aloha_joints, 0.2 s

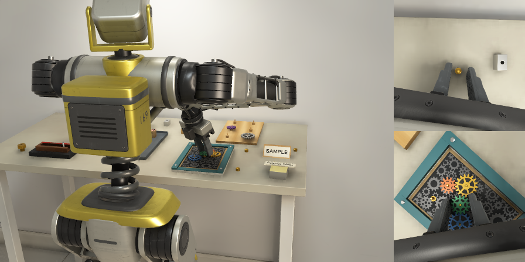R joints 71 32 -96 127 -129 101 129, 348 -119 833, 29 -20 -93, -57 -82 0, 34. L joints 72 33 -80 68 66 -62 -155, 631 205 840, 41 -9 -91, -21 -98 0, 27. Torso joints 384. Base. Camera -914 -451 1387, 90 26 -35, 26 -96 -3
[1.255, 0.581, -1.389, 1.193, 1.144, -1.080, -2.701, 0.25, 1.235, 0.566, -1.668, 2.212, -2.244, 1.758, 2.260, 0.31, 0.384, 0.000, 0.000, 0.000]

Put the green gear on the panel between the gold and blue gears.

[1.255, 0.581, -1.389, 1.193, 1.144, -1.081, -2.701, 0.25, 1.228, 0.565, -1.673, 2.206, -2.254, 1.752, 2.259, 0.25, 0.384, 0.000, 0.000, 0.000]
